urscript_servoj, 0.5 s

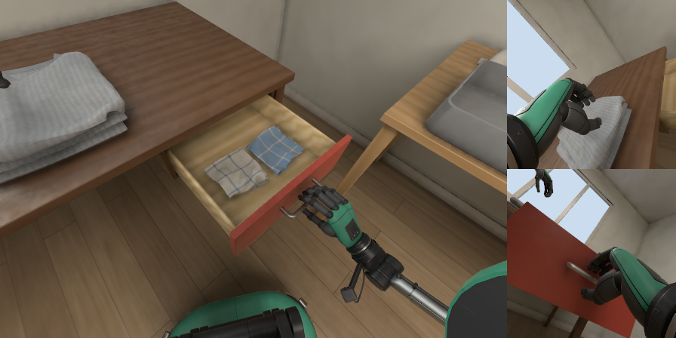R joints -32 41 -5 108 12 48 14, 372 -217 699, 78 47 -41, 35 22 91, 40, tips 15 20 124, 21 74 125, 4 74 125, -12 75 122, -28 77 109. L joints 9 45 30 139 63 -67 4, 490 283 985, 50 -18 -85, -80 29 -53, 35, tips 15 -22 125, 21 -72 125, 4 -72 125, -12 -73 121, -28 -74 109. Torso joints 157. Base. Head -12 42. Camera 182 -17 1184, 54 -15 -82, -20 -98 5
servoj([-0.5507, 0.7199, -0.0892, 1.8772, 0.2072, 0.8420, 0.2421]) # right
rq_move(150) # right
set_thumb([0.015, 0.020, 0.124]) # right
set_index([0.021, 0.074, 0.125]) # right
set_middle([0.004, 0.074, 0.125]) # right
set_ring([-0.012, 0.075, 0.122]) # right
set_little([-0.028, 0.077, 0.109]) # right
servoj([0.1634, 0.7931, 0.5188, 2.4191, 1.1018, -1.1633, 0.0726]) # left
rq_move(161) # left
set_thumb([0.015, -0.022, 0.125]) # left
set_index([0.021, -0.072, 0.125]) # left
set_middle([0.004, -0.072, 0.125]) # left
set_ring([-0.012, -0.073, 0.121]) # left
set_little([-0.028, -0.074, 0.109]) # left
set_torso([0.157])
set_base([0.000, 0.000, 0.0000])
set_head([-0.2079, 0.7338])

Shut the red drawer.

servoj([-0.5210, 0.7124, -0.1073, 1.8634, 0.2018, 0.8302, 0.2429]) # right
rq_move(166) # right
set_thumb([0.015, 0.025, 0.124]) # right
set_index([0.021, 0.069, 0.125]) # right
set_middle([0.004, 0.069, 0.125]) # right
set_ring([-0.012, 0.070, 0.122]) # right
set_little([-0.027, 0.073, 0.109]) # right
rq_move(160) # left
set_thumb([0.015, -0.021, 0.125]) # left
set_index([0.021, -0.073, 0.126]) # left
set_middle([0.004, -0.072, 0.126]) # left
